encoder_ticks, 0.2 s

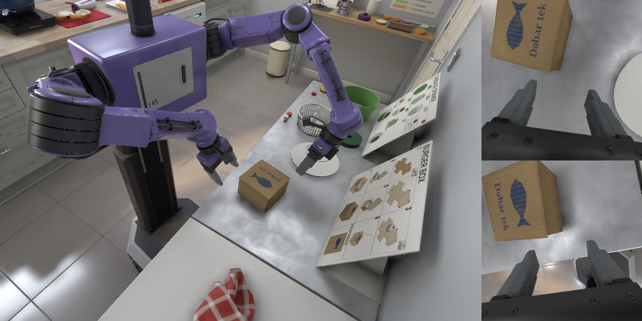R joints 115 22 57 131 55 54 103, 358 13 117, 25 29 -92, 3 -96 -29, 70. L joints 116 32 36 79 -11 -77 37, 538 210 122, -22 -29 -93, -3 96 -30, 70. Torso joints 827. Base. Camera 716 -426 747, -40 58 -71, 77 63 8
3360,2300,2692,3536,2675,2657,3214,70,3369,2408,2455,2949,1925,1174,2470,70,827,0,0,2048

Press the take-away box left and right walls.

3395,2349,2687,3565,2716,2657,3167,70,3390,2437,2454,2953,1927,1133,2477,70,825,0,0,2048
